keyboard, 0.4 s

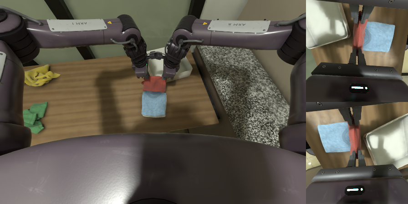R 59 537 409, -17 98 12, 4 -12 99, 7. L -33 537 412, 18 98 11, -5 12 -99, 5. Base. Head 0 64. Camera 719, 0 90 43, 100 0 0

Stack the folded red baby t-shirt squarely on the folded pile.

R> a1 f7 s24 i4 L> f7 s24 i3 x5
